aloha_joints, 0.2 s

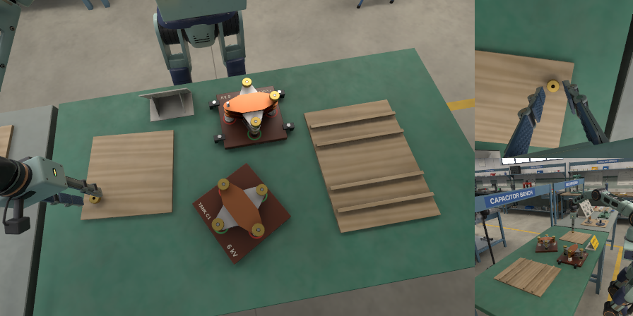R joints 30 67 -4 47 4 67 -51, 609 -357 55, 0 0 -100, 29 -96 0, 40. Torso joints 393. Base. Camera 766 32 602, -33 3 -94, 17 98 -3
[0.525, 1.161, -0.075, 0.813, 0.078, 1.168, -0.883, 0.29, 0.393, 0.000, 0.000, 0.000]

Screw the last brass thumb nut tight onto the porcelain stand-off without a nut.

[0.523, 1.176, -0.074, 0.823, 0.078, 1.143, -0.882, 0.29, 0.393, 0.000, 0.000, 0.000]
